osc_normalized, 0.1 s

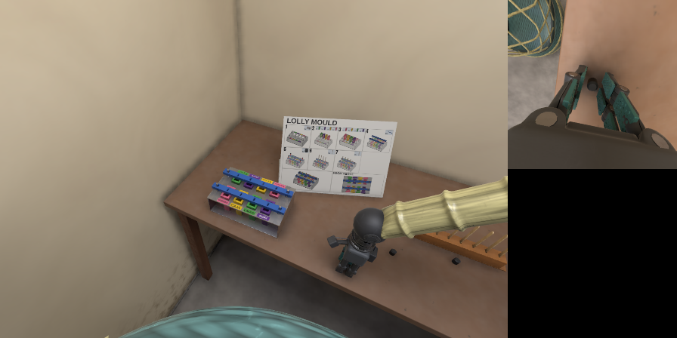R 542 -120 22, 0 1 -100, 100 -9 0, 30. Base. Camera 126 29 780, 66 26 -71, 37 -93 0

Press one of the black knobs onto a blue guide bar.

[0.000, 0.000, 0.000, 0.000, 0.000, 0.000, 0.47, 0.000, 0.000, 0.000]
